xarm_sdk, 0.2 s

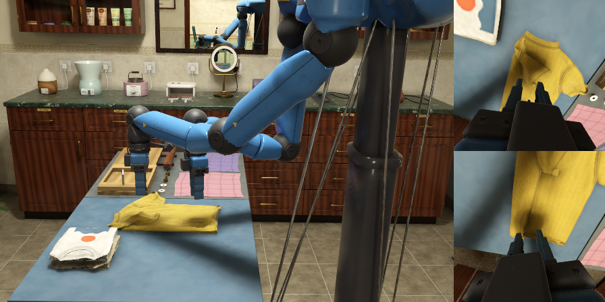R 374 -100 106, -3 8 -100, 31 -95 -8, 29. L 547 -113 111, 0 6 -100, 9 -99 -6, 29. Base. Camera 321 1188 644, -3 -95 -30, -100 2 2
right.set_servo_cartesian([374.1, -99.9, 105.5, -175.3, 0.0, 18.3])
right.set_gripper_position(266)
left.set_servo_cartesian([547.2, -112.9, 111.4, -176.3, -0.1, 4.9])
left.set_gripper_position(266)
base.move(0.0, 0.0, 0.0)

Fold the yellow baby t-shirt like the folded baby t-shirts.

right.set_servo_cartesian([374.1, -99.8, 105.4, -175.2, 0.0, 18.3])
left.set_servo_cartesian([547.2, -112.9, 111.2, -176.3, -0.1, 4.9])
base.move(0.0, 0.0, -0.6)
